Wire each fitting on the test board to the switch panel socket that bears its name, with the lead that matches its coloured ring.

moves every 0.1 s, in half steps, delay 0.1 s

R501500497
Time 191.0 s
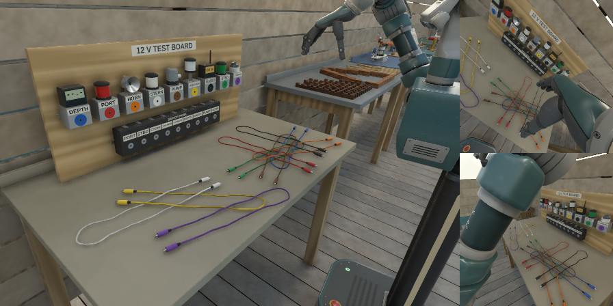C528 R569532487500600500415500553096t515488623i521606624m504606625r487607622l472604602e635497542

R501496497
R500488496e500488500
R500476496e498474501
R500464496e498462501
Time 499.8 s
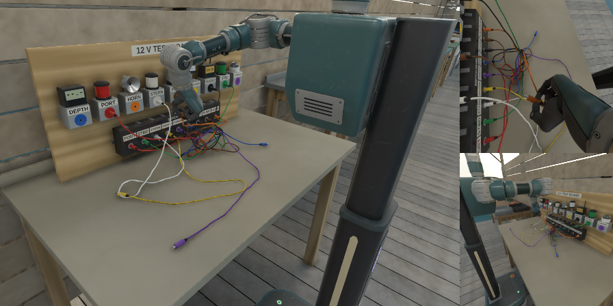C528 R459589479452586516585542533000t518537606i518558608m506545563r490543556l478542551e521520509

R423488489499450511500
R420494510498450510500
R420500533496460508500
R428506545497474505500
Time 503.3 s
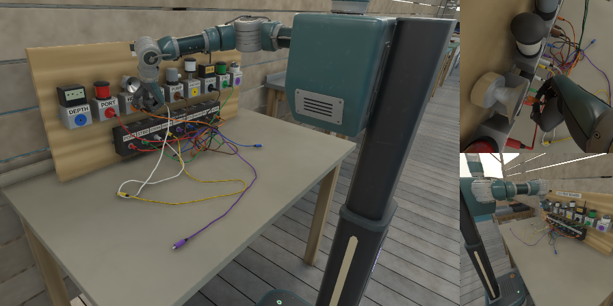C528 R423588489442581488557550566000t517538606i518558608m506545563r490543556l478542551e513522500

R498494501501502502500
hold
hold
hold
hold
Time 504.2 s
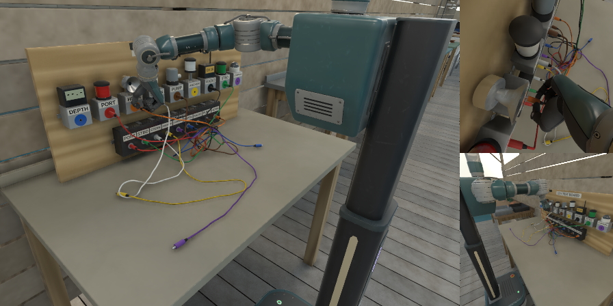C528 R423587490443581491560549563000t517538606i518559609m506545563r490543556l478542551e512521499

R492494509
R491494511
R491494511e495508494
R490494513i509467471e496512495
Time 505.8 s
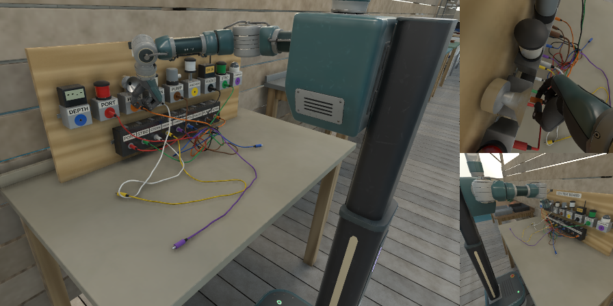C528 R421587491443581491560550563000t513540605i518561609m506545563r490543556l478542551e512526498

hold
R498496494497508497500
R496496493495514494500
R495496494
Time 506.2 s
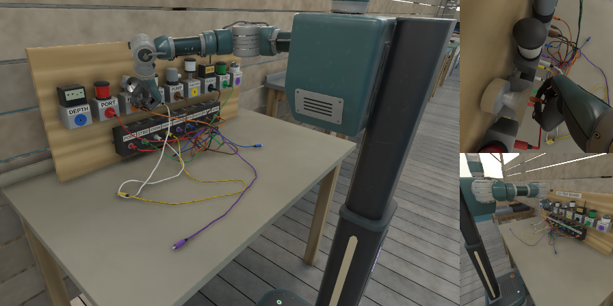C528 R421587491443582492563549560000t514540605i518561609m506545563r490543556l478542551e512526497

R494498500499504498500
R493498504
R492496506
hold
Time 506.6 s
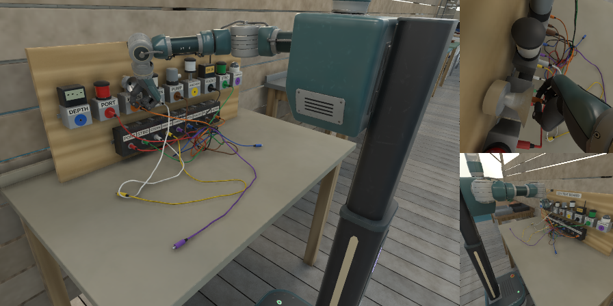C528 R421586491445583492566549557000t514540605i518561609m506545563r490543556l478542551e510526495

R491498505
hold
hold
hold
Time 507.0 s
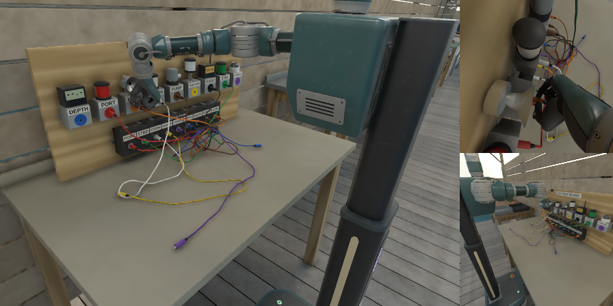C528 R421586491445583492566549557000t513541605i518561609m506545563r490543556l478542551e510526494

hold
R491500505
R491500508
R489500509
R488500510
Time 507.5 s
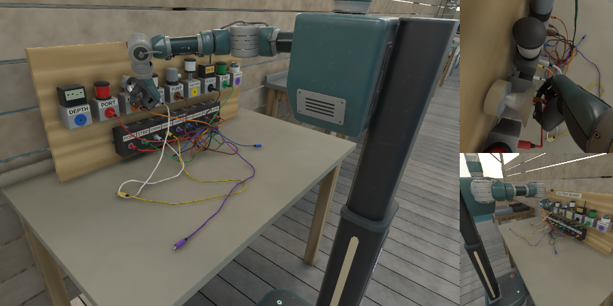C528 R420586491445583492566549557000t513541604i518562609m506545563r490543556l478542551e510526494

R488500513
hold
hold
hold
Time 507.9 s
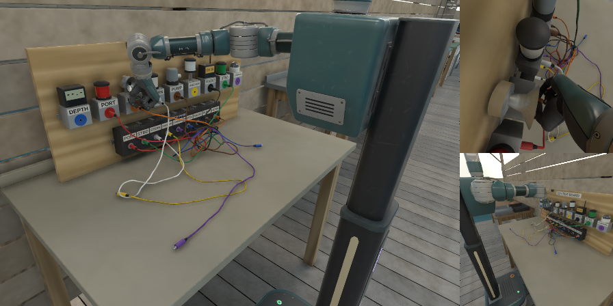C528 R419587491445583492566549557000t512541604i518562609m506545563r490543556l478542551e509527493

hold
R495496509
R493496511
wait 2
R496498508
R498498504
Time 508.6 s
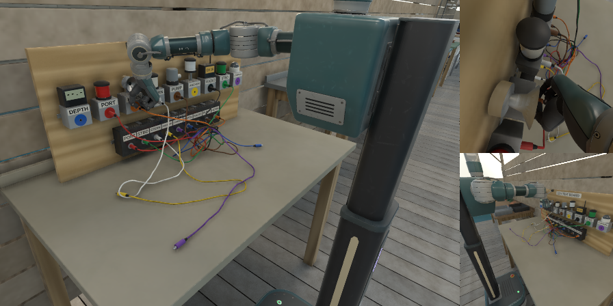C528 R419587491444583492565549557000t512541604i518562609m506545563r490543556l478542551e509527493

R502498499
R505498496
hold
R503498497
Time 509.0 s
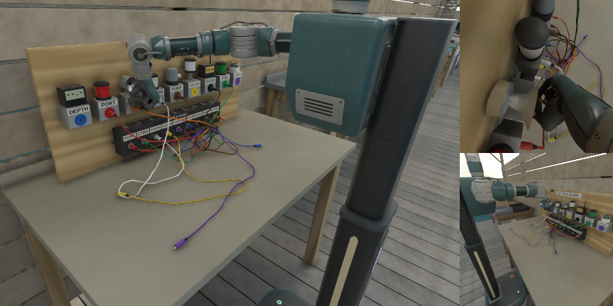C528 R420587491444583493565549558000t513541605i518561609m506545563r490543556l478542551e510526494

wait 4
R503498497
hold
hold
Rt504514490i503480489
Rt500500499i500499500
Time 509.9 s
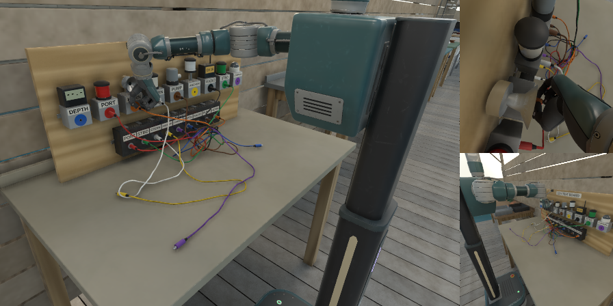C528 R420587491444583492565549558000t514540605i518561609m506545563r490543556l478542551e510526495

Rt500499500i500501500
Rt500499500i499502500
Rt500498500i499502500
Rt500497500i499502500
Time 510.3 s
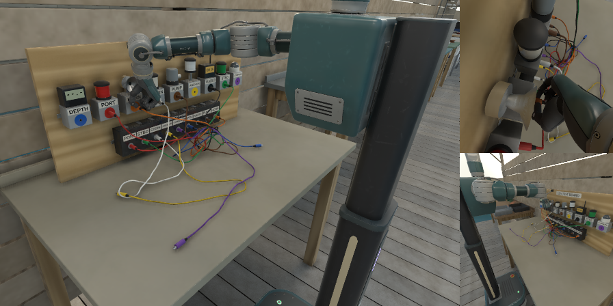C528 R420587491444583493565549557000t514538605i518563609m506545563r490543556l478542551e510526495

R502498496t501491501i499506499m500499504r500498504l500499503
Rt502492501i499506498m500498507r500499503
Rt503494501i500503499m500498507r500498507l501498506
Ri500498499m500500506r500500504
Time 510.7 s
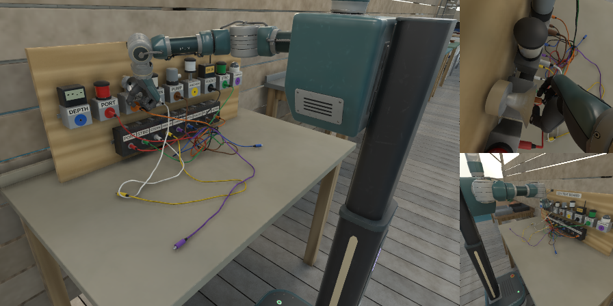C528 R420587491444583492565549558010t515530606i517569608m506543568r490542559l478540554e510526495

R510492497t501496500i500499500m500501505r500500504l500500503
R526478491r500500502l500500502
R544466481r500500502
R562460469
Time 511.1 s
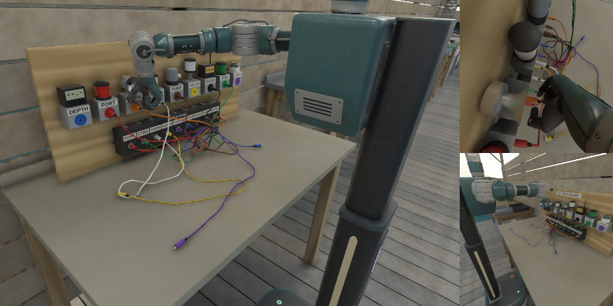C528 R423584490444583493565549558014t517526606i517568608m506543574r490541564l478539558e512525497

R569464452r500499501l501500501
R571474438r500499501
R565484435r500499501
R559488437
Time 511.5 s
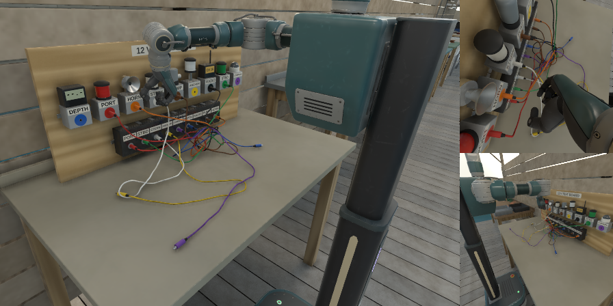C528 R438577480444582493565550557015t517526606i517568608m506544574r490540565l479539559e518521506

R550492448
R536494459
R522496474
R510498487
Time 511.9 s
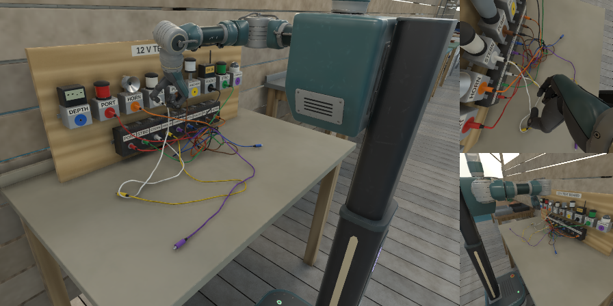C528 R447576471444582493565550557015t517526606i517568608m506544574r490540566l479539559e520521508

hold
hold
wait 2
R499500496
hold
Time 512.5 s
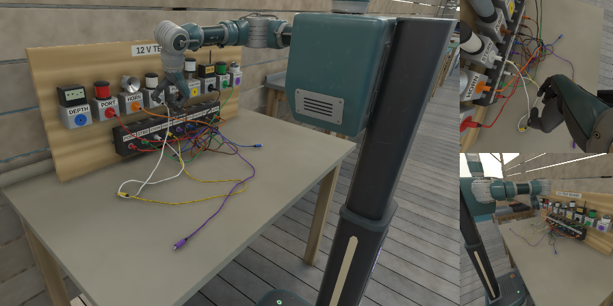C528 R448576470444583492565549557015t517526606i517568608m506544574r490540566l479539559e520521508

hold
hold
B500503500
B500513500
B500527499
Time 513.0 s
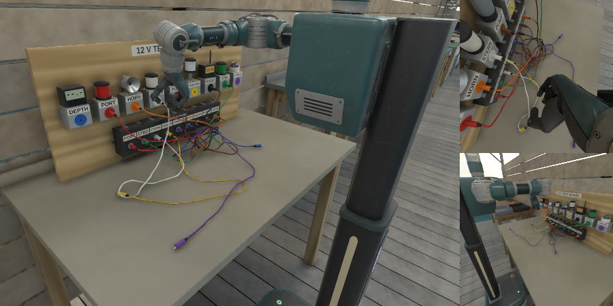C528 R448576470444583492565549557015t517526606i517568608m506544574r490540566l479539559e520521508

B500541499
B500551500
B501556500
B501555500
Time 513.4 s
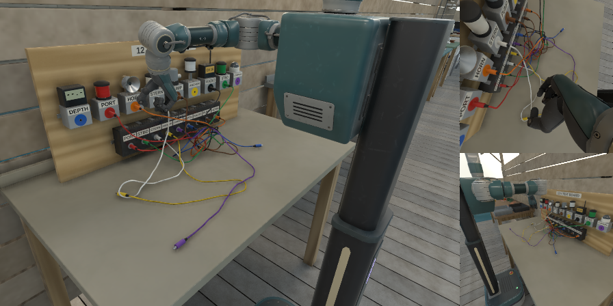C528 R438576458444583492565549557015t517526606i517568608m506544574r490540566l479539559e510521495

B500550499
B500542499
B500531499
B500516500
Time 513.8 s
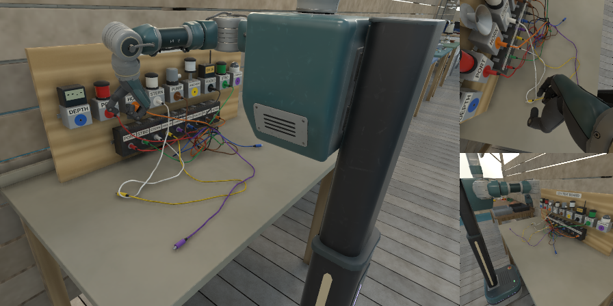C528 R424576441444583493566549557015t517526606i517568608m506544574r490540566l479539559e496521479

hold
hold
hold
hold
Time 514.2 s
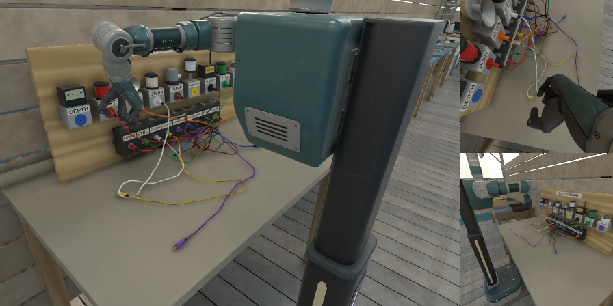C528 R422576439444583493566549557015t517526606i517568608m506544574r490540566l479539559e494521477

hold
hold
hold
hold
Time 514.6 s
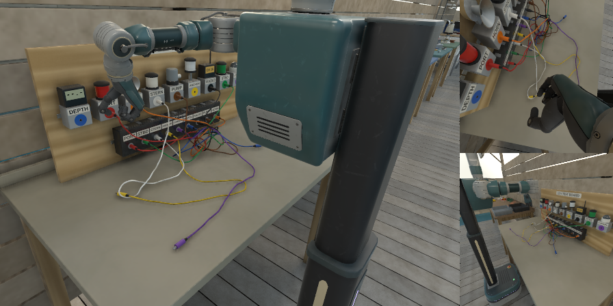C528 R422576438444583493566549557015t517526606i517568608m506544574r490540566l479539559e494521476

hold
R505514496505494496500
R506532495510488494500
R508550491518480490500
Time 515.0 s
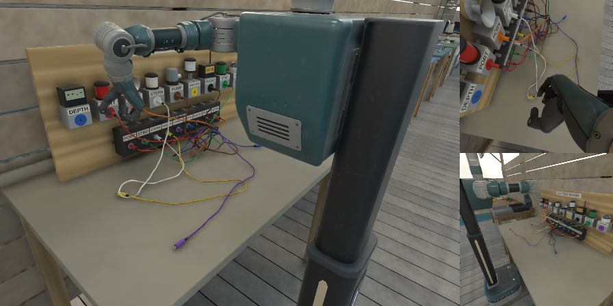C528 R422577439445583493565548559015t517526606i517568608m506544574r490540566l479539559e494521476

R509560489522476489500
R512566490524474488500
R514566491523472491500
R514566491525472492500
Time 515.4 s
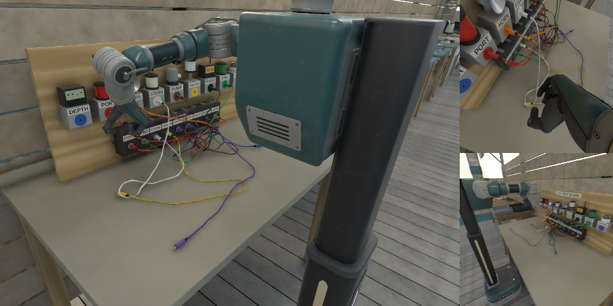C528 R424589437452588497557534575015t517526606i517568608m506544574r490540566l479539559e490524472

R514566491525474492500
R512566490526474494500
R512566490526472496500e489540478
R514566491524472498500e499562483
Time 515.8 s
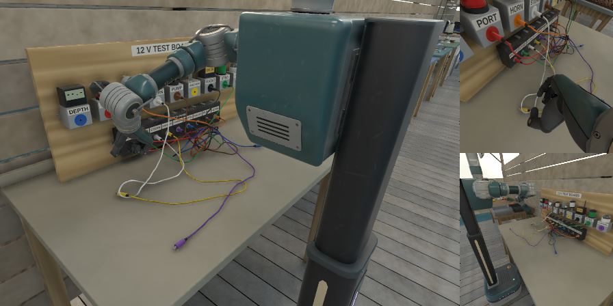C528 R427603436457590504542516589015t517526606i517568608m506544574r490540566l479539559e487528467

R515568493523474499500e507576486
R515574493516484500500e515584487
R515578493508492501500e522590486
R512566495e524576488
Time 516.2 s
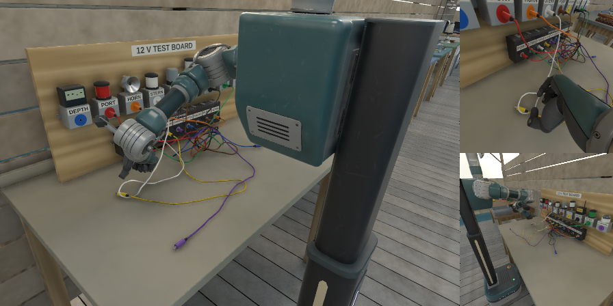C528 R430618435457590510525501597015t517526606i517568608m506544574r490540566l479539559e488543464

R509548495e515548490
R505526496e506520495
Re500506497
hold
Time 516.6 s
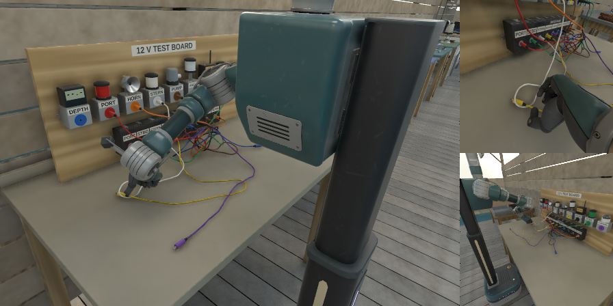C528 R432629434457590511524500597015t517526606i517568608m506544574r490540566l479539559e492554462

hold
R502498499
hold
R503498500
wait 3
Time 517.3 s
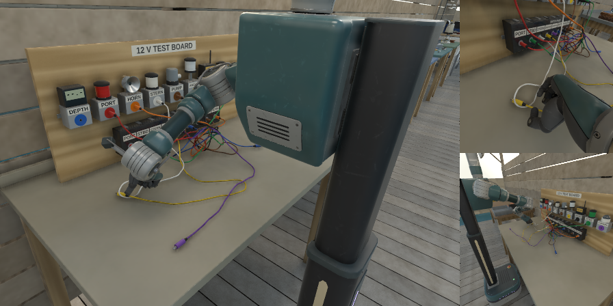C528 R432629434457589511524500597015t517526606i517568608m506544574r490540566l479539559e492554462

R507508496500500497500t500503500i500498500
R515518496499500496500t501504499i501496498m500500499
R519530494499500493500t500501500i500498500m500500501
R517538496499500493500t500501500i500498500m500500501
R507538496499500493500t501506498i501493498m500500498r500500498l500500498e511532488
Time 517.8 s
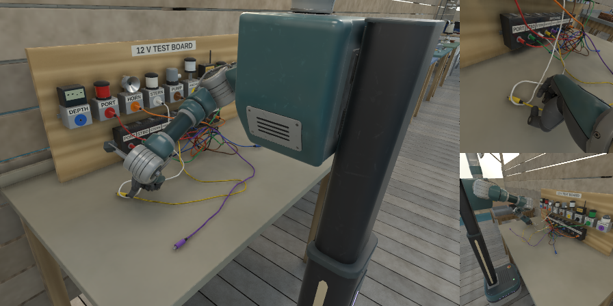C528 R434631434458590510524500597011t517529606i518566607m506543574r490540566l479539559e492556462

R497530500t500501500i500499500m499500500r500500501l500500501e517538489
R494522500t501504499i501495499m500500499r500500499l500500499
R494516500500500500500t500498502i500502502m500500501r500500501l500500501
Rm500500501
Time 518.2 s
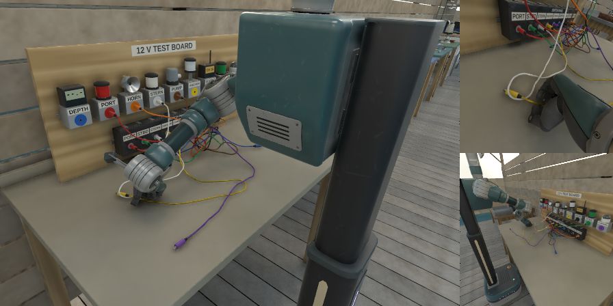C528 R435639434462592510524499597006t518532605i518562607m506543573r490540565l479539559e495562460

hold
Rt500501500i500498500
Rt500504500i500495500
hold
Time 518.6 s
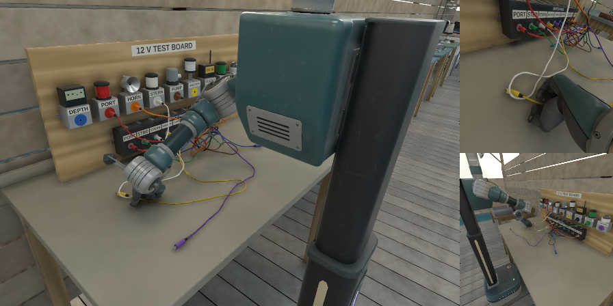C528 R434640434462592510524500597006t518532606i518562608m506543574r490540566l479539559e494562459

Rt499504500i500495500
Ri501495500
Rt500502500i501495500
Rt500502500i501495500
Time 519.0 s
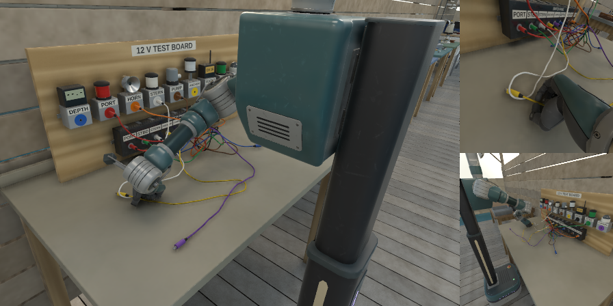C528 R434640434462592510524500597000t517536606i519556608m506543574r490540566l479539559e494562459

Rt500502500i500495499
Rt500503500i500495499
Rt500504500
Rt500499500i500499500
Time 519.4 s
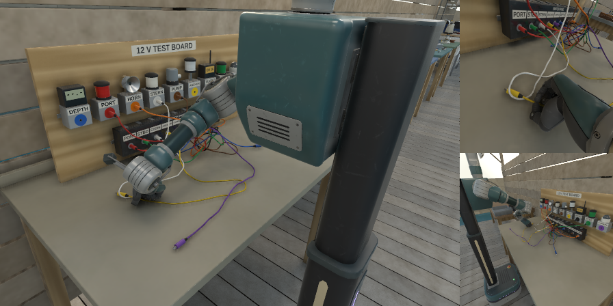C528 R434640434462592510524500597000t518537607i519552608m506543574r490540566l479539559e494562459

Rt501506497i502494496m500500499r500500499l500500499
Rt502512493i503488492m500500497r500500497l500500497
Rt502516490i503485489l501500497
Rm500500497r500500497
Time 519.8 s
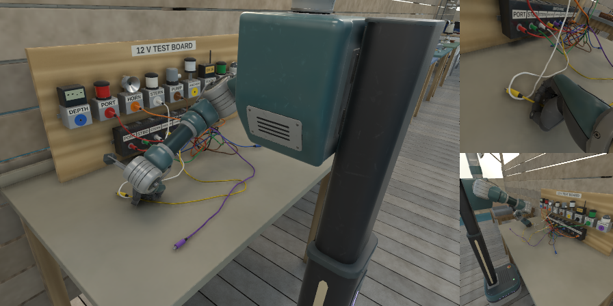C528 R434640434462592510524500597000t518538606i520552608m506543572r490540564l478539557e494562459

Rm500500497r500500497l501501498
Rm500500497l501501498
Rm500500497r500500497l500500498
Rm500500497l500500498
Rm500500497r500501497l500500498
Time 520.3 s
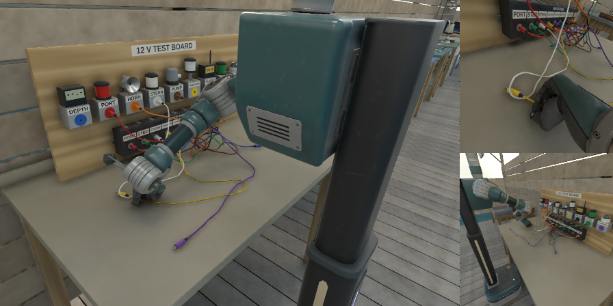C528 R434640434462592510524500597000t518538606i519551608m506543568r490540560l479540554e494562459

Rm500500497l500501498
hold
Rm500501498r499501499l500501499
Rr499501499l500501499
Rm500501499
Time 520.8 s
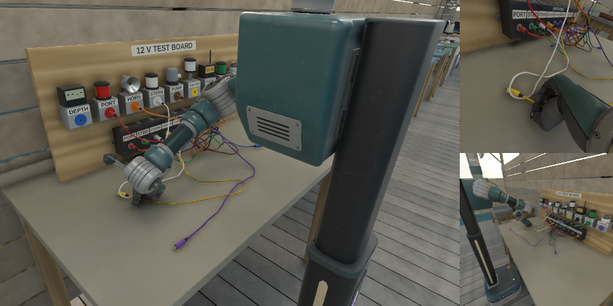C528 R434640434462592510524500597000t518538606i519551608m506544563r490542557l478542551e494562459

R502502499m500501499r500501499
hold
Rr500501499
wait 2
R503492497r500501500
R507480496
R513466494t502514492i503487491
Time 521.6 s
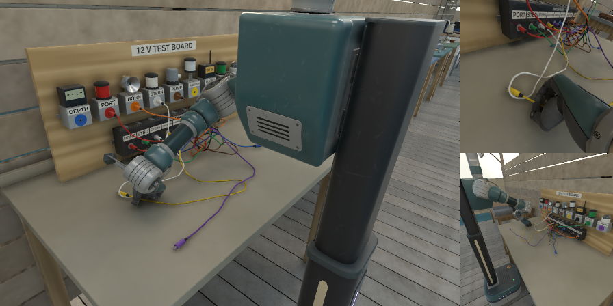C528 R434639434462592510524499597000t518538606i519551608m506545562r490543556l478542551e494562459

R523462491t501509495i502491494r500500499e497476518
R532468486t501507497i502493496e494474515
R540480479e496480511
R545492475t500508496e502498506
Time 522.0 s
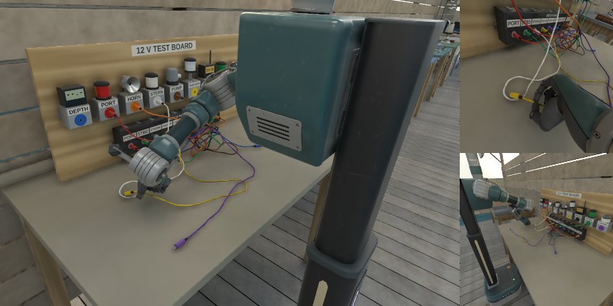C528 R440633432462592510524500597000t519537607i523551608m506545562r490543555l478542551e494558463

R546502477
R543512477
R539522478
R530526480
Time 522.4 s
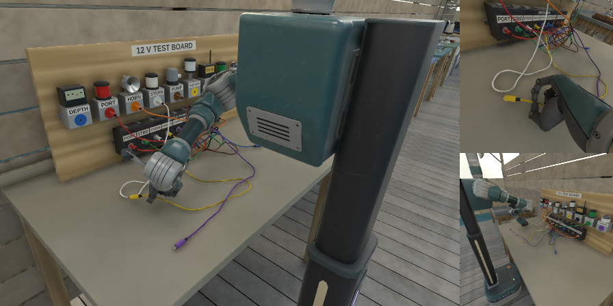C528 R449634427462592510524500597000t520537607i525551608m506545562r490543555l478542551e495559463

R521522485
R517518489
R514516491
hold
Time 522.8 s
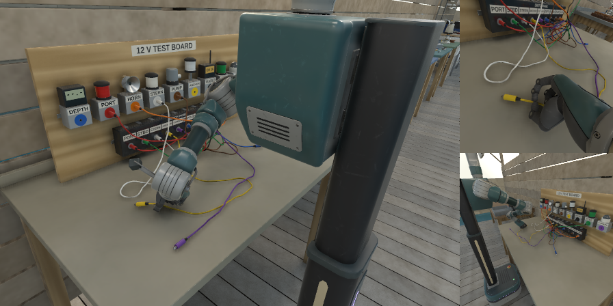C528 R453638425462592510524500597000t520537607i525551608m506545562r490543555l478542551e496563462

hold
hold
R502500499
R502502499t498507496i495495496m500500501r500500501
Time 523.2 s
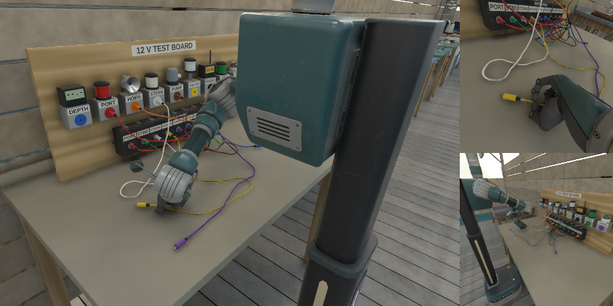C528 R454639424462592510524500597000t520537607i525551608m506545562r490543555l478542551e497563461

R502506499t498500498i494504498m500499505r500499502l501498502
R500508497t498492500i495513499m500498510r500498506l500499505
Rt500489501i498516500m500499507r500498509l500498505
R500494497t499490501m500500502
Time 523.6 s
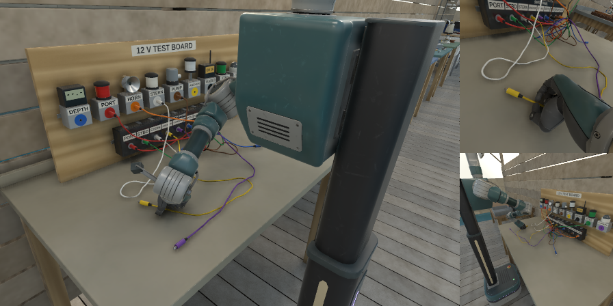C528 R454640424462592510524500597003t517533606i518559607m506543570r490541560l478540554e497564461

R502480499t500493501m500500503l500500502
R496468498501496502500t500497500r500500502l501500502
R492458496502490506500m500500503
R485458494502488509500t500501500l500500502e481458508
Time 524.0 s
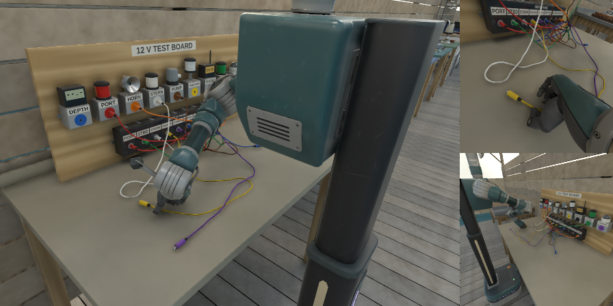C528 R454637424462592510523500597015t517525607i517568608m506543573r490540566l478540557e496562462

R481466493501488507500l500500502e477456504
R482478494500492506500e483468501
R492490496e495488504
hold
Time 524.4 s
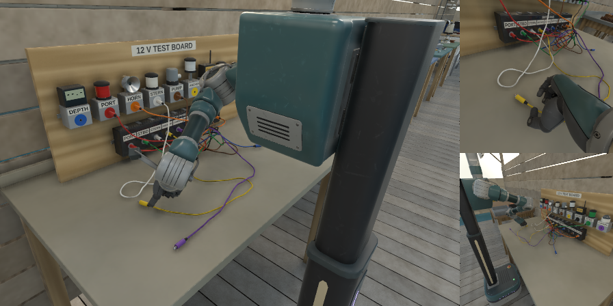C528 R450629423456590507515500599014t517526607i517568608m506543574r490540566l479539560e492554463

hold
R491504502501506502500
R480510507501512502500
R469516510500516500500e504524486
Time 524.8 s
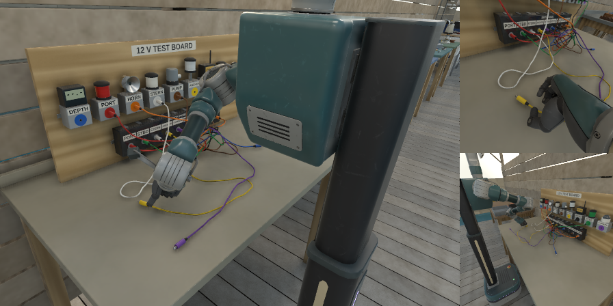C528 R449630424456589508518500598014t517526607i517568608m506543574r490540566l479539560e492555463

R468518512500518500500e510536484
R472524510502520499500e513546478
R478530508500520500500e514548473
R487530503500516500500e513542476
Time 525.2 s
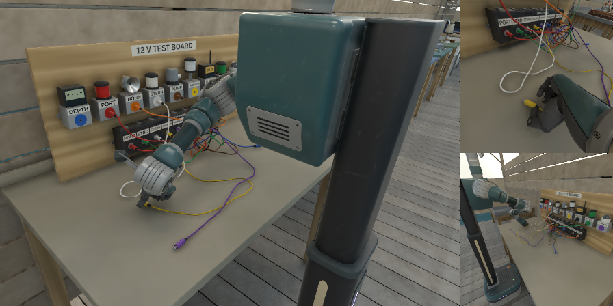C528 R442634427458590514531500595014t517526607i517568608m506543574r490540566l479539560e494561459

R497526500501512502500e512532480
R502520499e511526485
R502514499e511518491
R500508500500500500500e506510495
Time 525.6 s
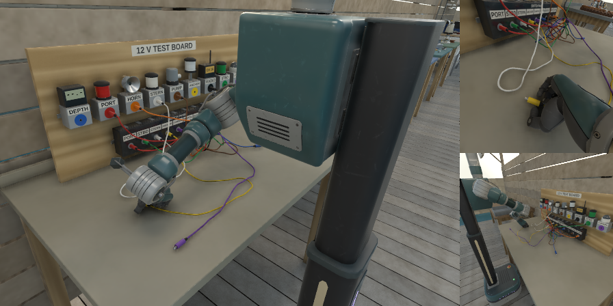C528 R441640427459589518538499592014t517526607i517568608m506543574r490540566l479539560e496569455

hold
hold
Rt500502500i500497500
Rt500504500i500495500
Re506510498
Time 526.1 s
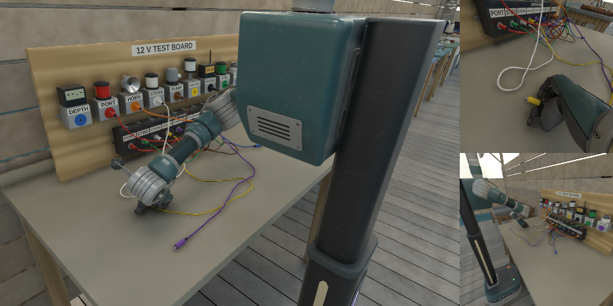C528 R441640427459589517538500592014t517527606i517568608m506543574r490540566l479539560e497570454

Rt500503500i501495500
Rt500502500i501495500
Rt500502500i501495500
Rt499503500i500495500
